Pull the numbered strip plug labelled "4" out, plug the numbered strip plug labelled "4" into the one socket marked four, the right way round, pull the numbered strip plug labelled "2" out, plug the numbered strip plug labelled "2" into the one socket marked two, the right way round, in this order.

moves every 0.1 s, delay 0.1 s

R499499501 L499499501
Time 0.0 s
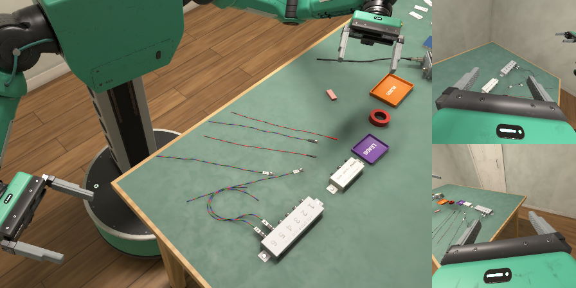C551 R439644323594527480481495402110e343702373 L585640424471534410404495529110e562674540

R500500501
R503502500502500500500
R510506500505499501500
R518510500509499501500e516502493
R525514500512499502500e523504491
R533518502514498504500e528503488
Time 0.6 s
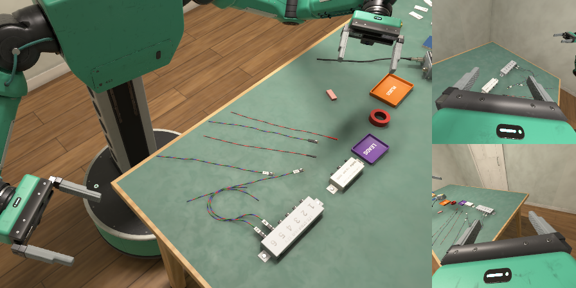C551 R445647323594530484482504402110e349702371 L585640424471534410404494529110e562673540

R541521505516498506500e531501485
R548523509518498507500e536499483
R554524514519498509500e541497482
R559525519519498512500
R561525524517499515500
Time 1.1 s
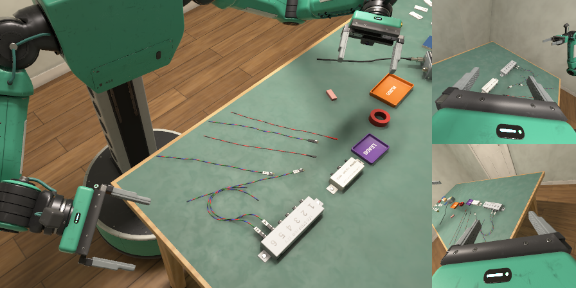C551 R470660327589545499483533407110e369701362 L585640424471534410404494529110e562673540

R561525528515500517500e550486479
R560524532513501519500e550481479
R556523534509503520500e551477481
R551523534505505521500e551474483
R544522532502506522500e549472485
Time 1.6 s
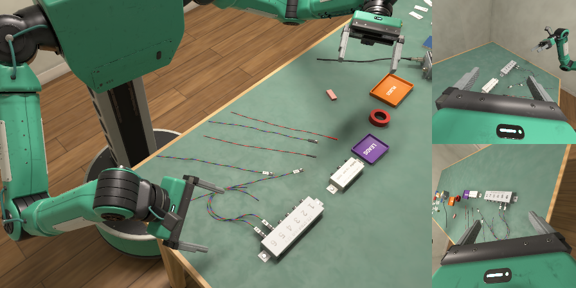C551 R502673343570571511467545417110e395691352 L585640424471534410404494529110e562674540

R537520527498508521500e546470488
R530517523494510519500e543469490
R524515518492510517500e538469492
R519512512491510514500e534471494
R514509507490510512500e530473497
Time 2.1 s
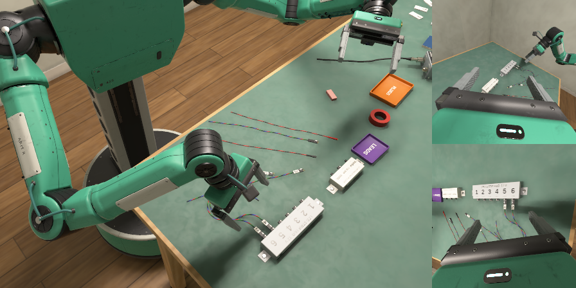C551 R519683355544590497443525422110e414679348 L585640424471534410404494529110e562674540

R509506504490510509500e525476498
R507503502490508507500e520480499
R504502500492506505500e515485500
R502501500495504503500e510490501
hold
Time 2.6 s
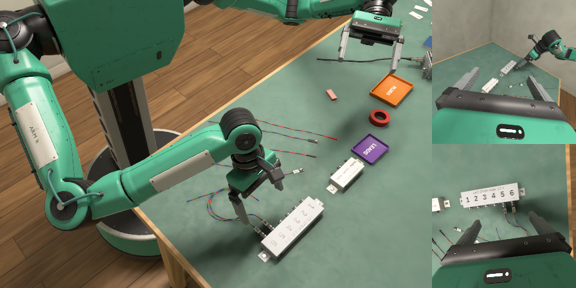C551 R525687357526593474428501431110e426666347 L585640424471534410404494529110e562673540

R499499500
hold
hold
R499499501
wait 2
R498499501
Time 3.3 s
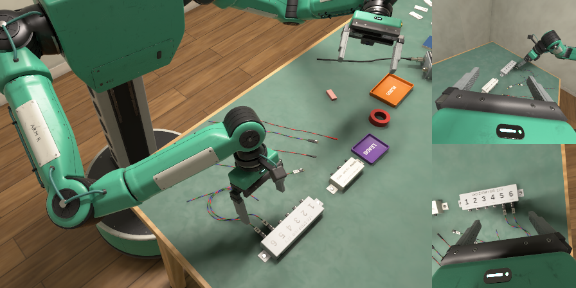C551 R525687356525593473427500431110e427666347 L585640424471534410404494529110e562673540

R497498501
hold
hold
hold
R501508499499500499460
R503518497499500499460
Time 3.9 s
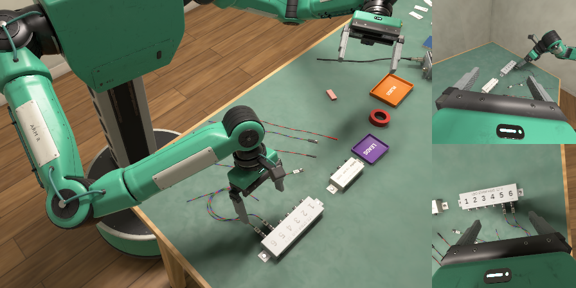C551 R525687357525593473427500431110e426666347 L585640424471534410404494529110e562673540

R504526495500501500460
R504526494500501499460
R503521496500500499460
R502513497500500499471
R501507498
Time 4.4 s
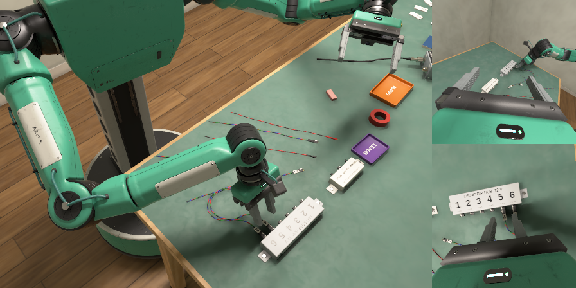C551 R527698354526593473427500432029e425670349 L585640424471534410404494529110e562673540

R500504499
R499502500
hold
hold
R499499500
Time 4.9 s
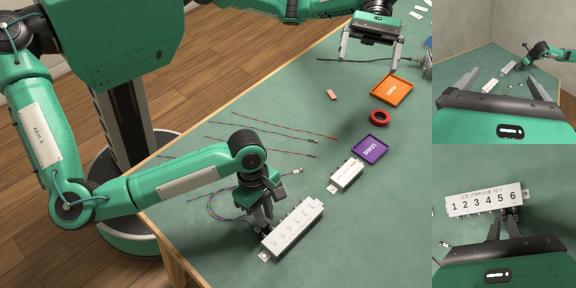C551 R528701354526593473427501432018e425671349 L585640424471534410404494529110e562673540

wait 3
R499503500
R500507499
R501508498
R501506498
R500504499
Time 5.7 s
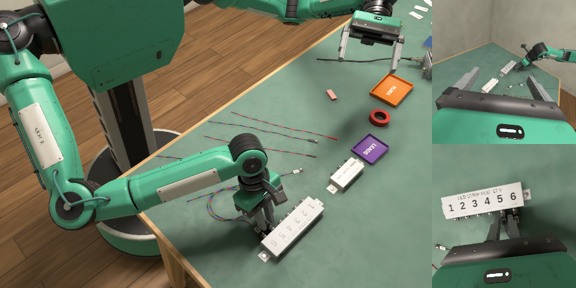C551 R529704353526593473427501432018e425672350 L585640424471534410404494529110e562673540

R499503500
hold
hold
R499498500500500500482
hold
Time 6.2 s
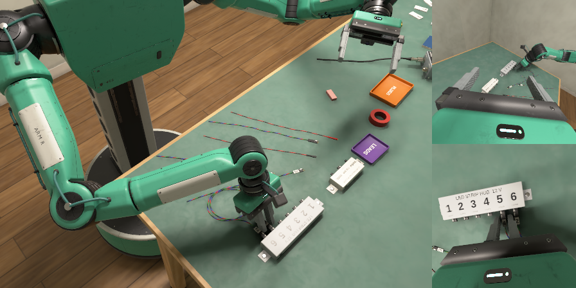C551 R529705353526593473427501432009e425673350 L585640424471534410404494529110e562673540

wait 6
R499498500
hold
hold
R498498501499500500500
R497498502
R495498504
R493498506
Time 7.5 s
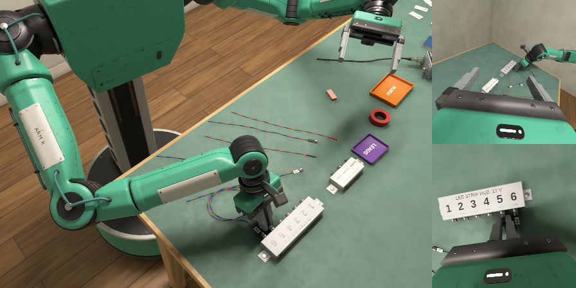C551 R528705353526592472427500432009e424673350 L585640424471534410404494529110e562673540

R493498507
R495498506
R500498506
R504499508
R508499510
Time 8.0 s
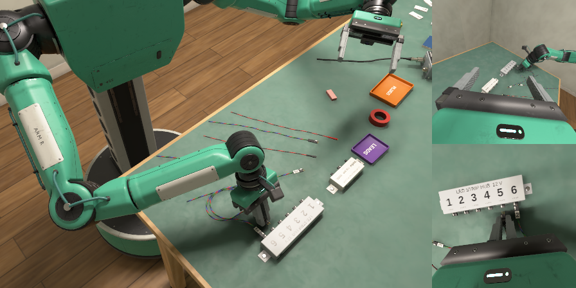C551 R527705356526593472427500432009e424673350 L585640424471534410404494529110e562673540

R511499510
R510499506
R507500502
hold
R500499499
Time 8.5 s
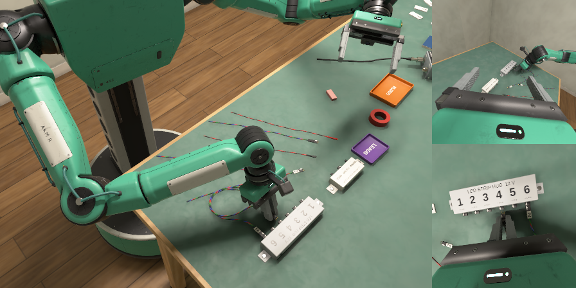C551 R532705359526593472427500432009e429673353 L585640424471534410404494529110e562673540

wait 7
R499500500
hold
hold
hold
R500500500
R500500499
R501500498
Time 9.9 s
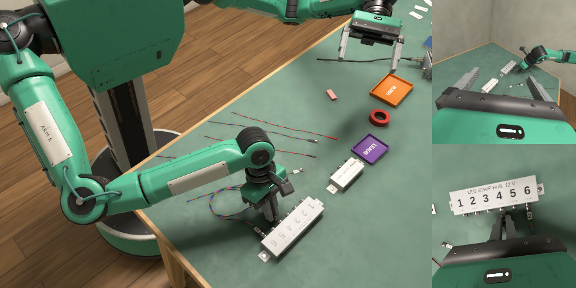C551 R533705359526593472427500432009e430672353 L585640424471534410404494529110e562673540

R501500498
R501500497
R501500497
hold
hold
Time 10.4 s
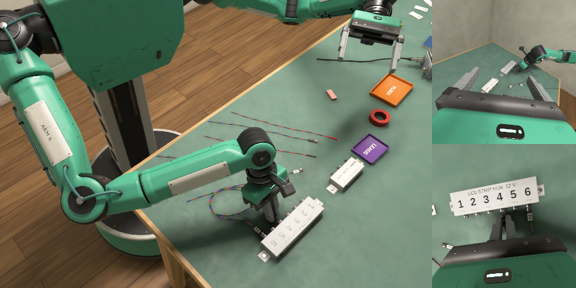C551 R533705358526593473427500432009e430672353 L585640424471534410404494529110e562673540

R502500496
R503500495
R504500495
R504500494
hold
R503500495
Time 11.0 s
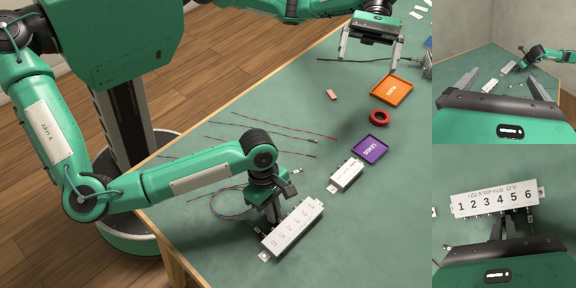C551 R534705357525593473427500432009e431672353 L585640424471534410404494529110e562673540

hold
hold
R501500497
R500500499
R499500500
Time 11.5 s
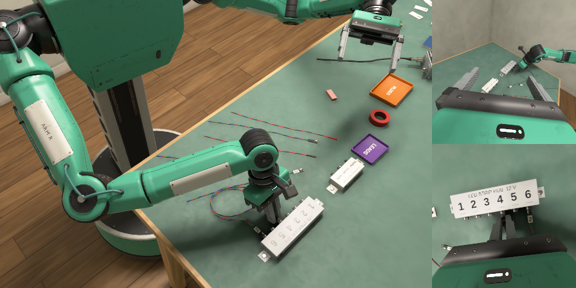C551 R534705357525593473427500432009e431672353 L585640424471534410404494529110e562673540

hold
hold
R499500500500500500510
R499500500500500500509
hold
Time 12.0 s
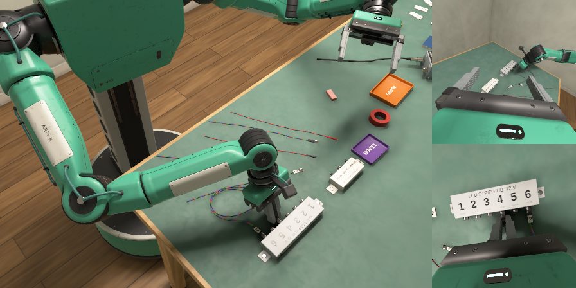C551 R534705357526593472427500432018e430672353 L585640424471534410404494529110e562673540

hold
R498496501
R497492502
R496486501
R494482500
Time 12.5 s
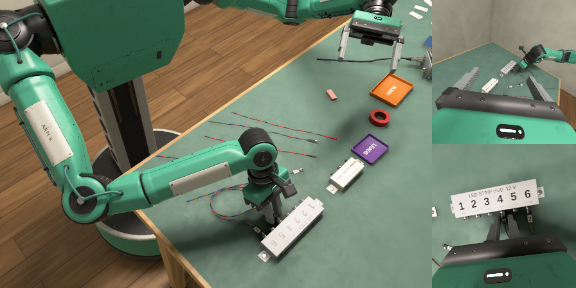C551 R534704358526593472427500432018e430672353 L585640424471534410404494529110e562673540

R487484494
R478490485
R475497480
R478501481
R486504487
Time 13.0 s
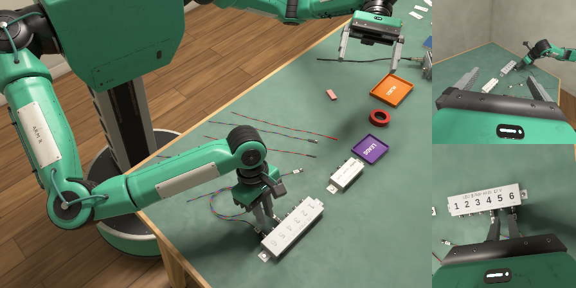C551 R526698353526593472427500432018e424670348 L585640424471534410404494529110e562673540

R494505493
R498505498
R499504499
hold
R499500500
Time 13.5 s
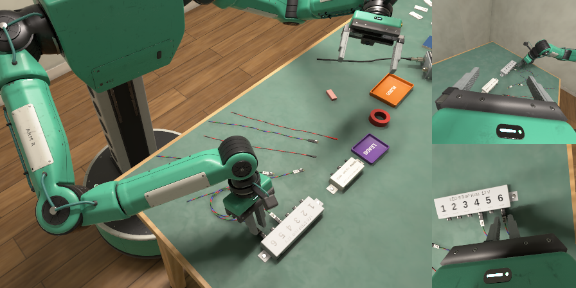C551 R523701349526593472427500432018e419671346 L585640424471534410404494529110e562673540

hold
hold
R499503500
R500506499
R500507498
R500506499
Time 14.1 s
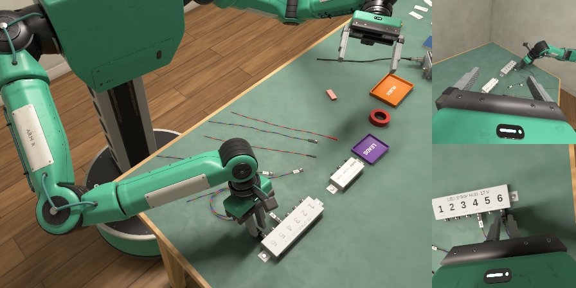C551 R523703348526593472427500432018e419672347 L585640424471534410404494529110e562673540

R500504500
R500502500e502505503
hold
hold
hold
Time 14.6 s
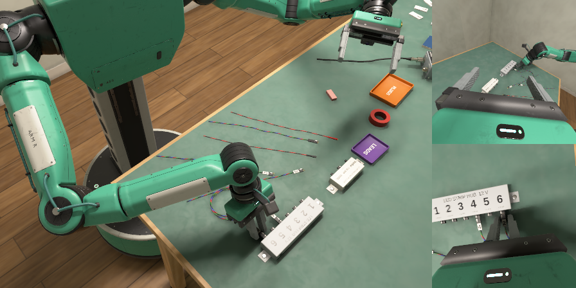C551 R524705348526593472427500432018e420673348 L585640424471534410404494529110e562674540

R498499500500500500482
hold
hold
hold
R499499500
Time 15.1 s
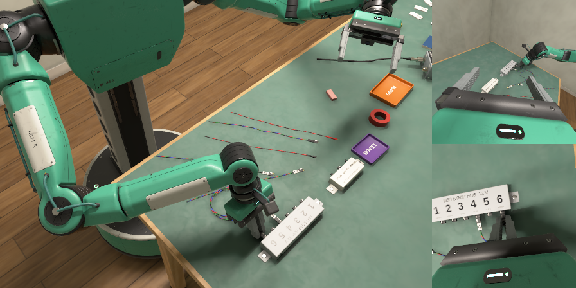C551 R524705348526593472427500432009e419673347 L585640424471534410404494529110e562674540

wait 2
R498499501
R496499503
R495499504
R493499506
R493499506
R495498505
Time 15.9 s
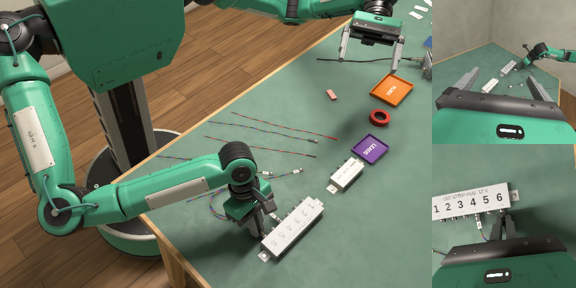C551 R522705349526593472427500432009e419674347 L585640424471534410404494529110e562674540

R497493503
R498487503
R503485508
R510487515
R521491522
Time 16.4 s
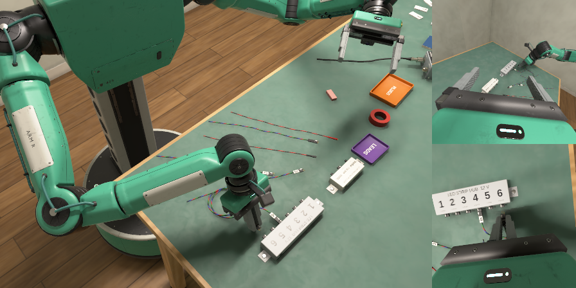C551 R522701352526593472427500432009e421672348 L585640424471534410404494529110e562674540

R528496526
R531498530
R530499529
R525502524
R518505517
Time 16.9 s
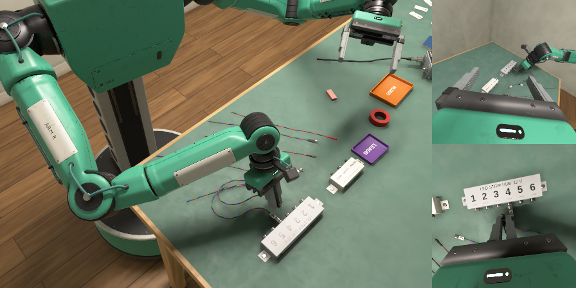C551 R536699365525593472427500432009e435670355 L585640424471534410404494529110e562674540

R509509508
R504512502
R501510498500500499500
R501506498
R500502498
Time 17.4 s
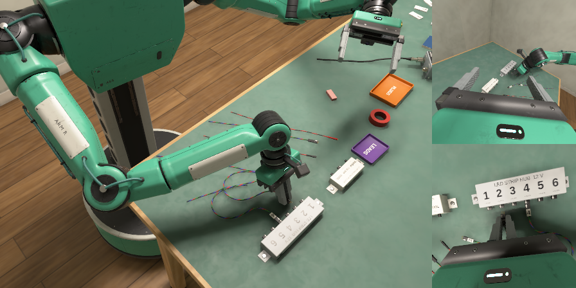C551 R542705369526593472427500432009e440671359 L585640424471534410404494529110e562674540

R500500499
R500499499
hold
hold
hold
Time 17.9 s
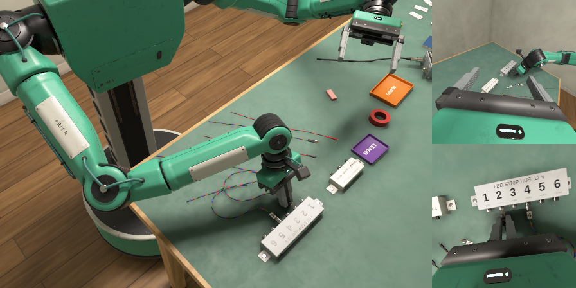C551 R543705369526593472427500432009e440671360 L585640424471534410404494529110e562674540

hold
R499499499
R500499499
R501499499
R501498498
R501498498
R501499497
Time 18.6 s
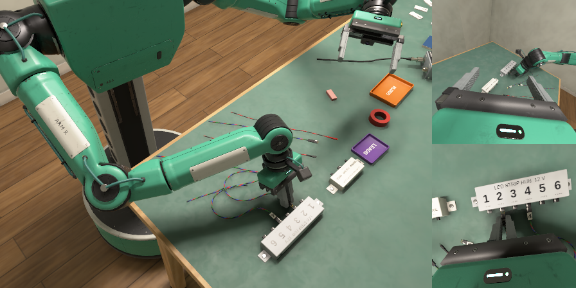C551 R543705368526593473427500432009e440671360 L585640424471534410404494529110e562674540

hold
R501499497
hold
hold
hold
R501499497
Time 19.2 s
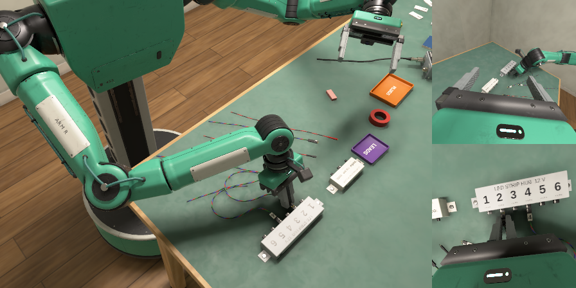C551 R543705368526593473427500432009e441671360 L585640424471534410404494529110e562674540

R502499496
R503499495
R504499494
hold
R503499495
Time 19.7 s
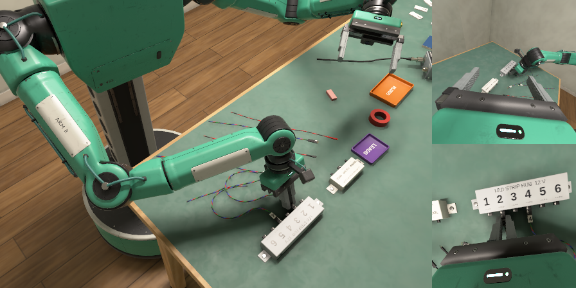C551 R544705367525593473427500432009e441670360 L585640424471534410404494529110e562673540

hold
hold
R502499497
R500499499
R499499499
R499499500
